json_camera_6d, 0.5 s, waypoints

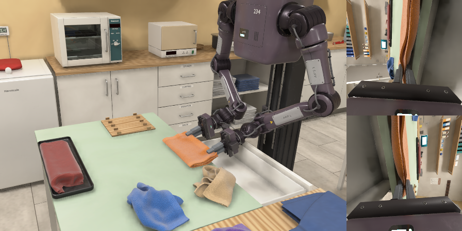R 72 91 1529, -86 42 -29, -25 -84 -48, 8. L 153 154 1376, -85 43 -28, 26 83 49, 8. Base. Camera 1482, 2 -93 -38
{"right": {"position": [0.072, 0.091, 1.529], "rotation": [0.446, 0.342, -0.827, -0.253, -0.838, -0.483], "gripper": 0.008}, "left": {"position": [0.153, 0.154, 1.376], "rotation": [-0.451, -0.349, 0.821, 0.258, 0.830, 0.494], "gripper": 0.008}, "base": [0.000, 0.000, 0.000]}

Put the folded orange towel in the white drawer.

{"right": {"position": [0.088, 0.068, 1.524], "rotation": [0.445, 0.343, -0.827, -0.329, -0.796, -0.508], "gripper": 0.005}, "left": {"position": [0.168, 0.131, 1.372], "rotation": [-0.451, -0.348, 0.822, 0.328, 0.791, 0.516], "gripper": 0.007}, "base": [0.000, 0.000, 0.000]}
